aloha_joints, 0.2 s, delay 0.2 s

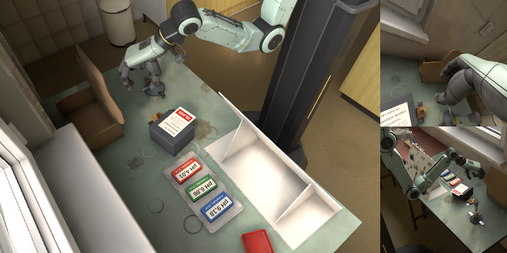R joints -1 6 118 -18 -85 24, 606 -44 218, 10 -3 -99, 88 -47 10, 50, tips 20 21 149, 30 89 150, 8 90 150, -14 49 80. Torso joints 732. Camera 782 594 855, -29 -52 -80, -87 49 0
[-0.011, 0.107, 2.053, -0.322, -1.475, 0.423, 0.43, 0.020, 0.021, 0.149, 0.030, 0.089, 0.150, 0.008, 0.090, 0.150, -0.014, 0.049, 0.080, 0.732]

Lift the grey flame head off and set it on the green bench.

[0.226, 0.009, 2.165, -0.179, -1.395, 0.213, 0.35, 0.020, 0.026, 0.148, 0.031, 0.086, 0.150, 0.008, 0.087, 0.149, -0.014, 0.049, 0.079, 0.732]
